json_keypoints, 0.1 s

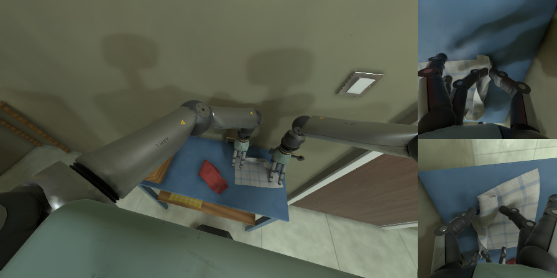R 560 -242 43, 0 1 -100, -100 1 0, 43, tips 0 -31 145, 23 102 130, 0 30 146, -23 102 130. L 598 -50 28, 0 0 -100, 100 0 0, 0, tips 0 13 144, 23 -78 145, 0 -4 146, -23 -78 145. Base. Camera 130 15 728, 60 14 -79, 23 -97 0
{"right": {"points": [560.0, -242.6, 163.3, 591.7, -242.2, 43.4, 528.9, -241.6, 43.2], "thumb": [0.0, -30.6, 144.8], "index": [23.0, 101.6, 130.0], "middle": [0.0, 29.9, 146.3], "ring": [-23.0, 101.8, 130.0]}, "left": {"points": [597.9, -50.1, 147.5, 607.6, -50.0, 27.5, 587.6, -50.0, 27.5], "thumb": [0.0, 12.7, 144.3], "index": [23.0, -77.8, 144.8], "middle": [0.0, -4.1, 146.1], "ring": [-23.0, -77.8, 145.4]}, "base": [0.0, 0.0, 0.000]}

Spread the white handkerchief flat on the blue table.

{"right": {"points": [562.8, -242.0, 164.1, 594.3, -241.6, 44.2, 532.0, -241.0, 44.0], "thumb": [0.0, -30.9, 144.6], "index": [23.0, 101.7, 130.0], "middle": [0.0, 28.9, 146.3], "ring": [-23.0, 101.9, 129.9]}, "left": {"points": [597.8, -50.2, 147.6, 607.5, -50.0, 27.6, 587.5, -50.1, 27.6], "thumb": [0.0, -10.9, 131.5], "index": [23.0, -77.9, 144.7], "middle": [0.0, 29.7, 121.4], "ring": [-23.0, -77.7, 145.4]}, "base": [-0.1, -0.2, 0.000]}
